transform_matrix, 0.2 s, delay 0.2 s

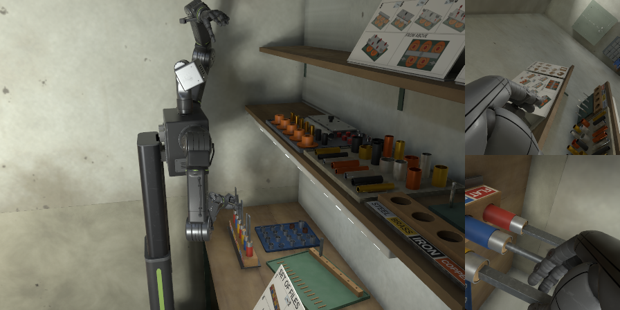R 285 87 977, 89 3 -45, -6 100 -4, 13, tips 7 24 104, 20 49 105, 5 49 106, -8 36 47, -19 35 43. L 181 -82 1789, 30 -53 -80, -18 79 -59, 81, tips 13 10 103, 18 -89 104, 3 -90 105, -11 -90 102, -24 -88 86. Base. Camera -71 -1580 1816, 19 93 -32, 98 -20 -2
right matrix: -0.448 -0.056 0.892 0.285 -0.058 0.998 0.034 0.087 -0.892 -0.037 -0.450 0.977; gripper: 0.013; thumb: 0.007 0.024 0.104; index: 0.020 0.049 0.105; middle: 0.005 0.049 0.106; ring: -0.008 0.036 0.047; little: -0.019 0.035 0.043
left matrix: -0.937 -0.184 0.296 0.181 -0.321 0.786 -0.528 -0.082 -0.135 -0.590 -0.796 1.789; gripper: 0.081; thumb: 0.013 0.010 0.103; index: 0.018 -0.089 0.104; middle: 0.003 -0.090 0.105; ring: -0.011 -0.090 0.102; little: -0.024 -0.088 0.086
base: 0.000 0.000 0.000

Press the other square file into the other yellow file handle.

right matrix: -0.419 -0.079 0.905 0.285 -0.077 0.996 0.051 0.071 -0.905 -0.048 -0.423 1.048; gripper: 0.034; thumb: 0.012 0.016 0.105; index: 0.020 0.062 0.105; middle: 0.005 0.062 0.106; ring: -0.008 0.034 0.054; little: -0.018 0.033 0.048
left matrix: -0.937 -0.185 0.296 0.181 -0.321 0.786 -0.527 -0.082 -0.135 -0.589 -0.797 1.789
